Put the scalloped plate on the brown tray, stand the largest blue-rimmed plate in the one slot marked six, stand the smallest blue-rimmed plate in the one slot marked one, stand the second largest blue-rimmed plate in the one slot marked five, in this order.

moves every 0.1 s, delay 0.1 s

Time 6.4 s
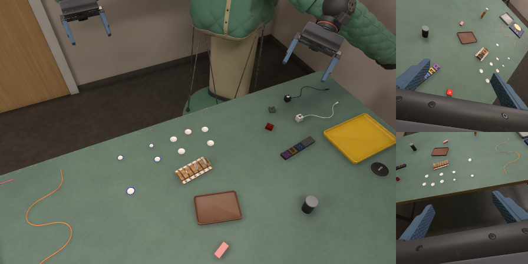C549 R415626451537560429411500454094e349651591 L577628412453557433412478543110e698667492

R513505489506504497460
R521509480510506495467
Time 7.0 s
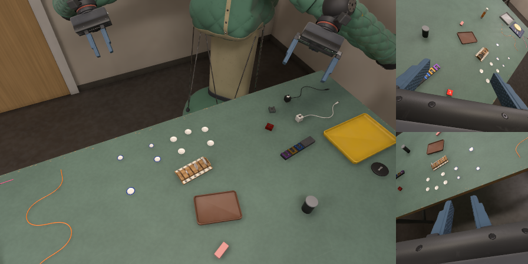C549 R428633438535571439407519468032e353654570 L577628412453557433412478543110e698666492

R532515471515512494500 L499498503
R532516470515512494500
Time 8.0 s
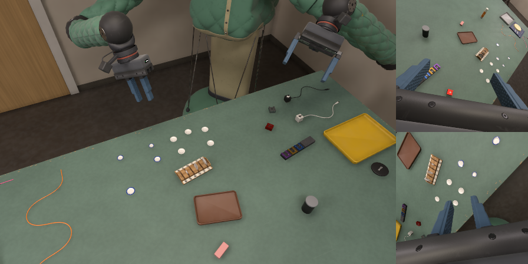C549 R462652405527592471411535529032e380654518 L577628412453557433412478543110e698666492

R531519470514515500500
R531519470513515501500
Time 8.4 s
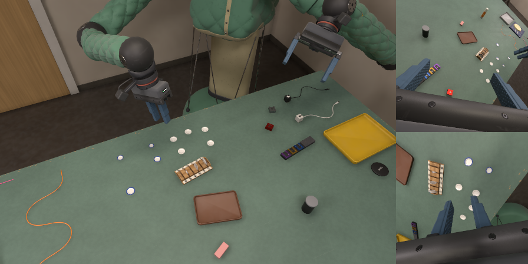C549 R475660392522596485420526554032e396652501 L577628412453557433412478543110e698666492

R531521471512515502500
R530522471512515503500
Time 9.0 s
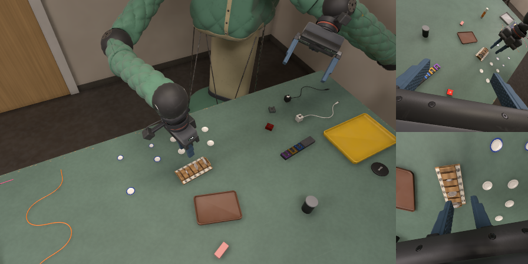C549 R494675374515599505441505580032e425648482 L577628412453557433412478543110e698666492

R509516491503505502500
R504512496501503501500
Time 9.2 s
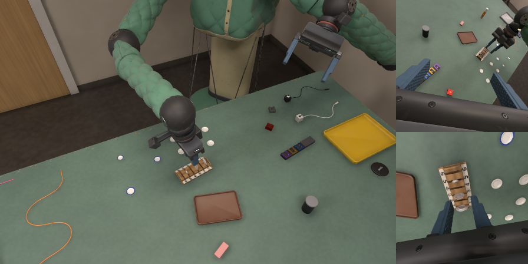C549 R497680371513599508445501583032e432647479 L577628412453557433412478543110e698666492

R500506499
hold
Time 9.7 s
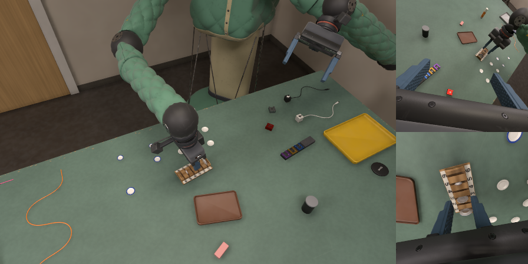C549 R497683370513599508446500584032e435647478 L577628412453557433412478543110e698666492

R500499502
R500503501e511505498
R500506501
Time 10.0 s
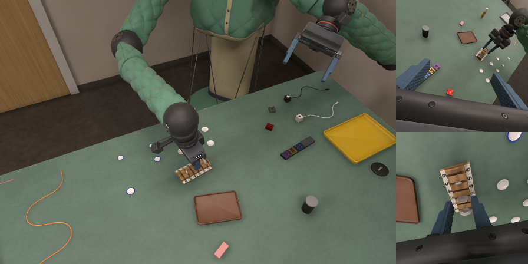C549 R498683370513599508446500584032e435648478 L577628412453557433412478543110e698666492

R500509502500499500500
R499508502
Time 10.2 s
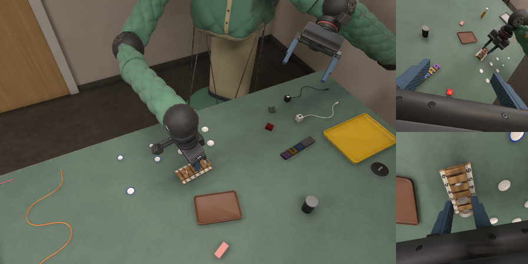C549 R498685370513599508446500584032e436649478 L577628412453557433412478543110e698666491

R500508502
R500506501
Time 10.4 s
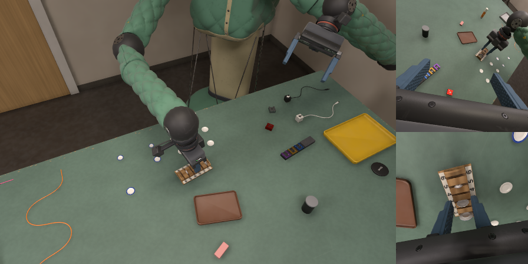C549 R498687370513599509445500584032e436650479 L577628412453557433412478543110e698666491

R500504501
R499502501
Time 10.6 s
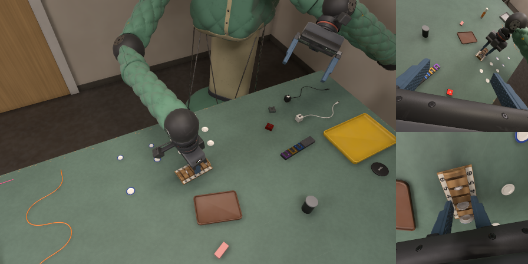C549 R498688370513599508445500584032e436651479 L577628412453557433412478543110e698666491

hold
hold
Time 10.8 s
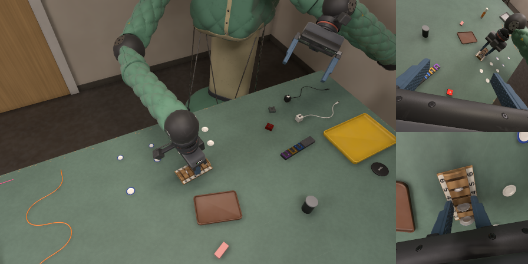C549 R498689370513599508445500584032e436651479 L577628412453557433412478543110e698666492

R500498502500500500489
hold
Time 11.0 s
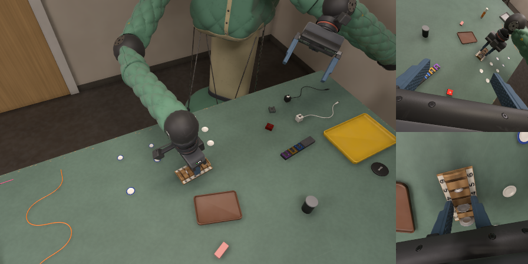C549 R498689370513599508445500584032e436651479 L577628412453557433412478543110e698666492

hold
hold
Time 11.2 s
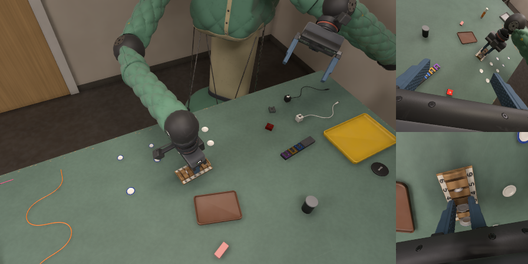C549 R498689370513599509445500584023e436651479 L577628412453557433412478543110e698666492

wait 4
R499497502
R499497503
hold
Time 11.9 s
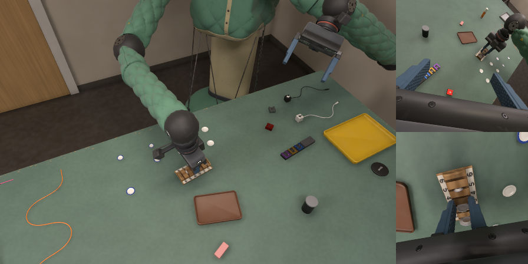C549 R498689370513599509445500584023e436651479 L577628412453557433412478543110e698666492

hold
hold
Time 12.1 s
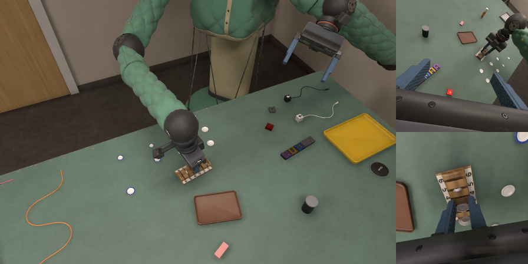C549 R497689370513599509445500584023e435651479 L577628412453557433412478543110e698666492

R500494501
R500490501
R500486501499500500500
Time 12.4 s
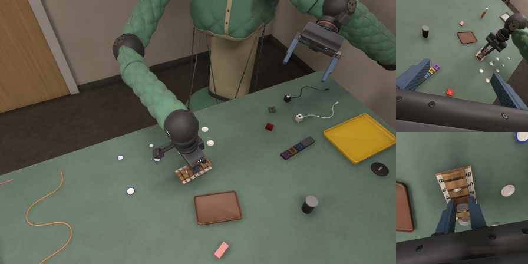C549 R498689370513599509445500584023e436651479 L577628412453557433412478543110e698666492

R501485499497499501500
R504484492492496504500
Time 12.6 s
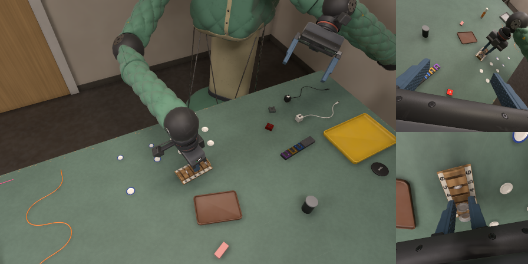C549 R498686370513599508445500584023e435650479 L577628412453557433412478543110e698666492

R508485484486493507500
R511488479481490510500
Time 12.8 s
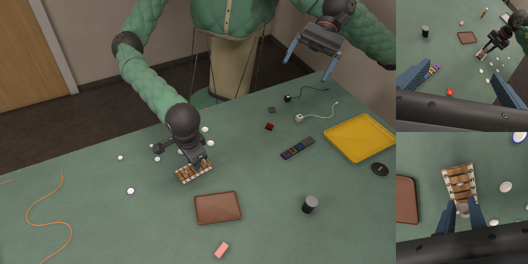C549 R498683368510599504444503582023e435648478 L577628412453557433412478543110e698666492

R511492477479489512500
R511494475479489514500
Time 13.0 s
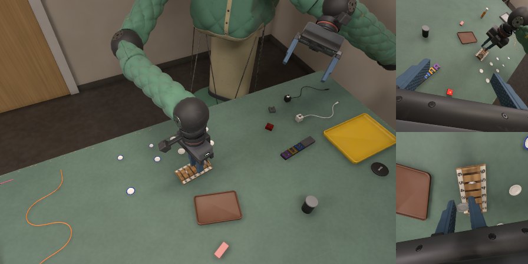C549 R501681364504600491437509577023e435645477 L577628412453557433412478543110e698666492

R512496475479489515500
R513498475479489515500
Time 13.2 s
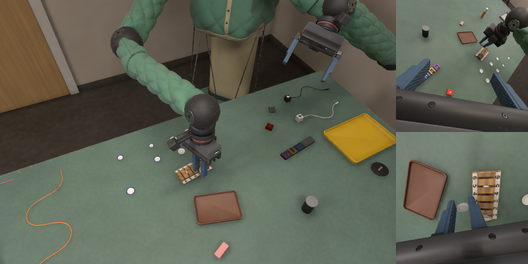C549 R503680358495597477430513570023e436643477 L577628412453557433412478543110e698666491

R513499475479490516500
R513501476480491517500
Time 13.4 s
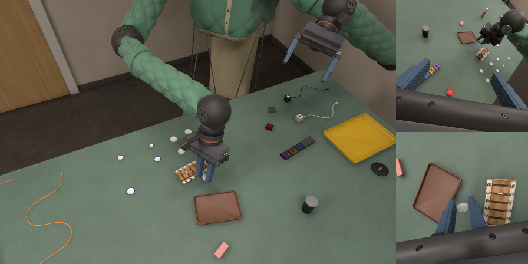C549 R506680353487592462423515562023e437641476 L577628412453557433412478543110e698666491

R513503477481491518500
R512504478483492518500
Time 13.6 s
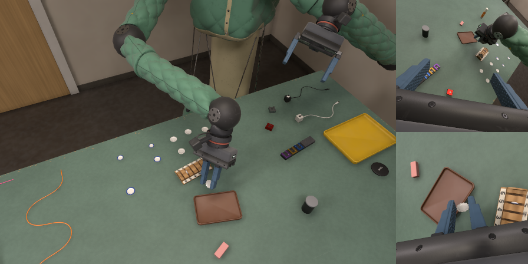C549 R508681347479583449418514555023e440639475 L577628412453557433412478543110e698666491

R510504481485494516500e524493493
R509505485488495514500e525489492
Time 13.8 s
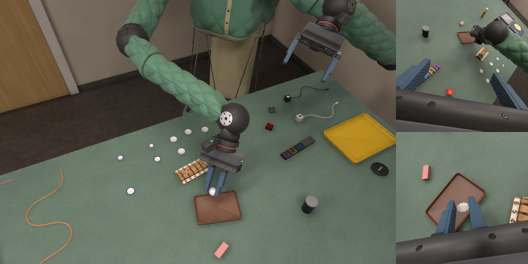C549 R511682342472573438413509549023e443638473 L577628412453557433412478543110e699666491

R505505489491496510500e522487492
R504505494494498506500e519489494
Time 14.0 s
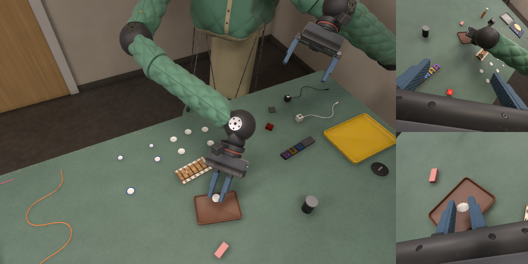C549 R513683339468564430411504545023e447635472 L577628412453557433412478543110e699665491

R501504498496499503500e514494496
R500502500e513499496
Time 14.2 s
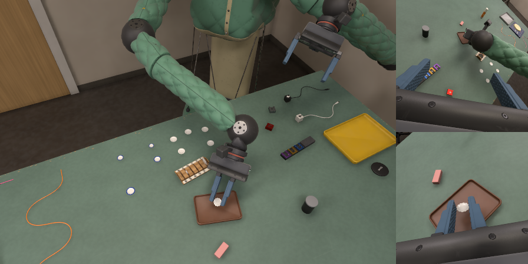C549 R514685337466559427410501543023e449632471 L577628412453557433412478543110e699665491

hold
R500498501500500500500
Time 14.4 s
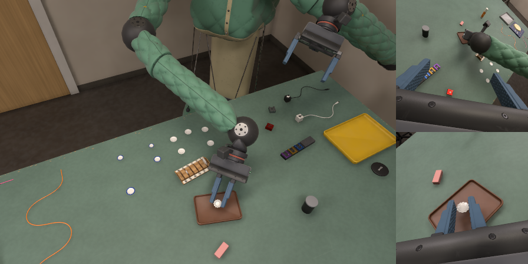C549 R514686336465557426410501543023e449630471 L577628412453557433412478543110e699665491

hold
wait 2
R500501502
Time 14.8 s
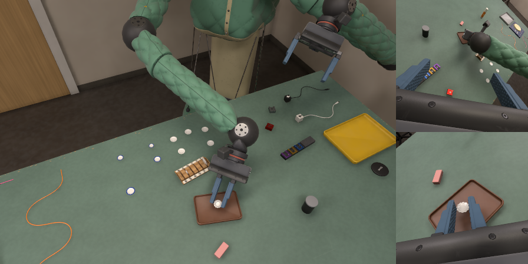C549 R514686336465557426410501543023e450630471 L577628412453557433412478543110e699665491

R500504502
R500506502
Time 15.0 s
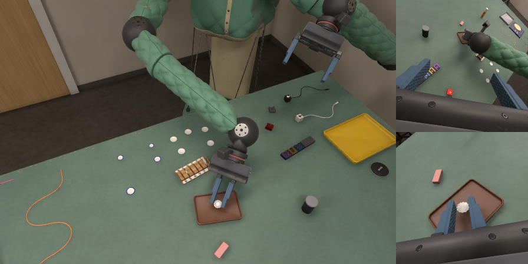C549 R514686336465557426410501543023e450630471 L577628412453557433412478543110e699665491

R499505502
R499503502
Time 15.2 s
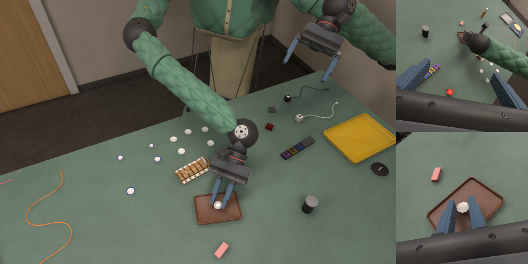C549 R514688336465557426410501543023e450631471 L577628412453557433412478543110e699665491

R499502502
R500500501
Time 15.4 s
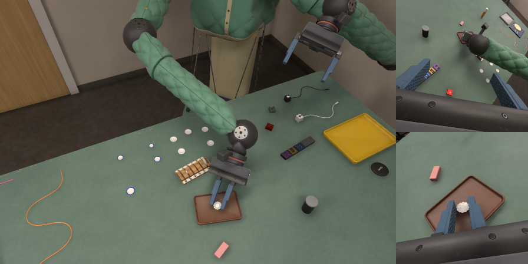C549 R514689337465557426410501543023e450632471 L577628412453557433412478543110e699665491

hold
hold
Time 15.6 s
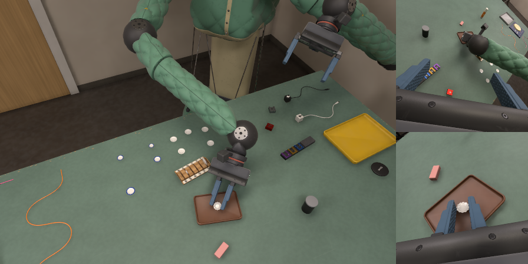C549 R514689336465557426410501543023e450632471 L577628412453557433412478543110e699665491

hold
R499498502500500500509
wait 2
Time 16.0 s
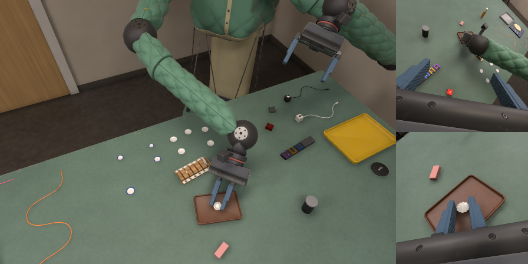C549 R514689337465557426410500543023e450632471 L577628412453557433412478543110e699665491

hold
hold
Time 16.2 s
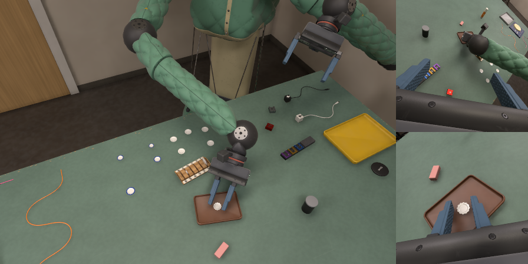C549 R514689337465557426410500543032e450632471 L577628412453557433412478543110e699665491

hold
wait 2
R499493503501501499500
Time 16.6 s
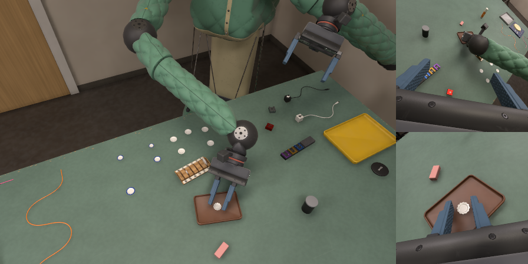C549 R514689337465557426410500543032e450632471 L577628412453557433412478543110e699665491

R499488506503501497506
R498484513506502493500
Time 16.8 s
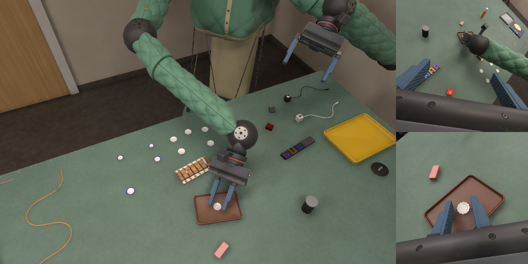C549 R514689337465558426410501543032e450632471 L577628412453557433412478543110e699665491

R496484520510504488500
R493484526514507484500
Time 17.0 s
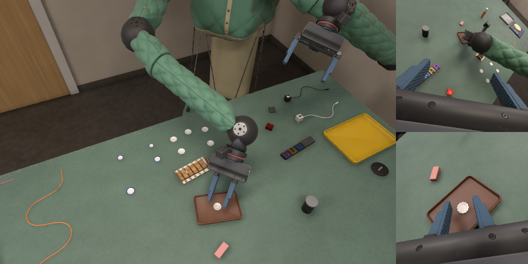C549 R514686339467562429410503544038e448631471 L577628412453557433412478543110e698665491

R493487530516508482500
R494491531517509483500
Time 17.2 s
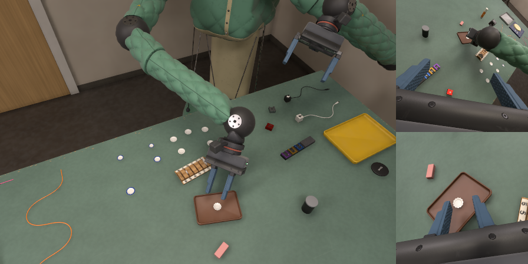C549 R513683344471572437413508549038e443630472 L577628412453557433412478543110e698665491

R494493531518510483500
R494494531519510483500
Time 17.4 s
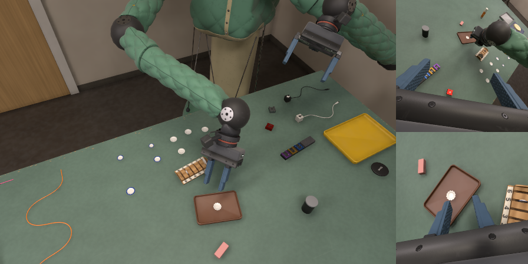C549 R512681350477582447418513555038e439631474 L577628412453557433412478543110e699666491

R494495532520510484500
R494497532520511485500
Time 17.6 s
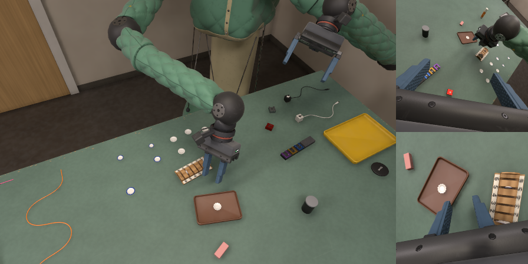C549 R511680356485590460424515563038e436632475 L577628412453557433412478543110e698666491

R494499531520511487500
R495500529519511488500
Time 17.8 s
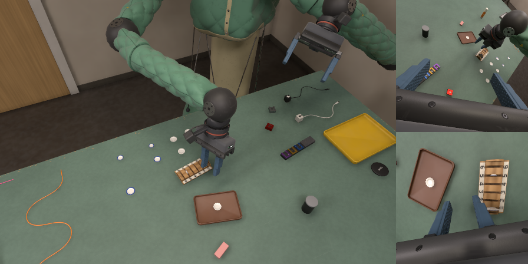C549 R509679363492596474430513570038e434635476 L577628412453557433412478543110e699666491

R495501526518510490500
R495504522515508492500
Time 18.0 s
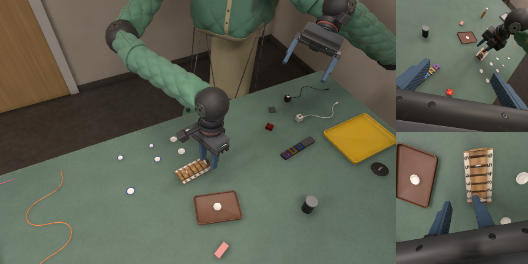C549 R508679369499599488437509577038e433637477 L577628412453557433412478543110e698666491

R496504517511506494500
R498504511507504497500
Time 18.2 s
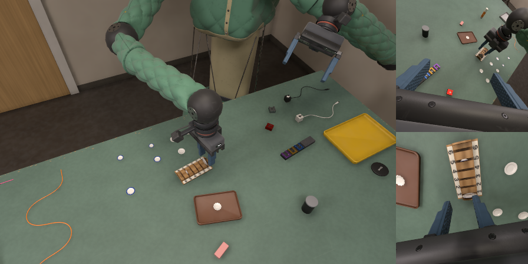C549 R507681373505600499442504582038e432639477 L577628412453557433412478543110e698666492

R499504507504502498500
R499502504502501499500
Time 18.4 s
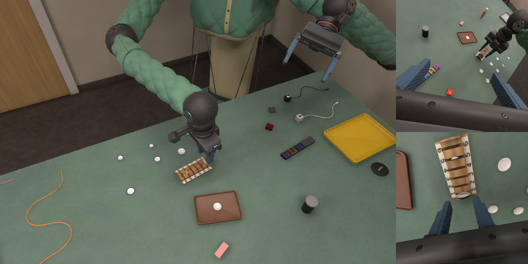C549 R507682375508600504445501583038e432641478 L577628412453557433412478543110e698666492

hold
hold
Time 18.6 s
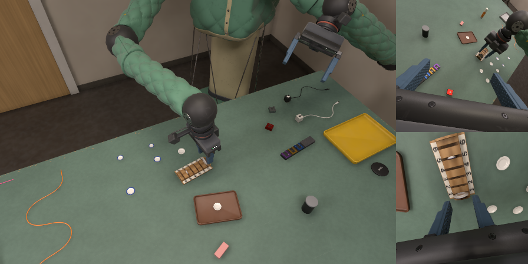C549 R507683376509599506446500584038e432642478 L577628412453557433412478543110e698666492

hold
R500501501
R500505501
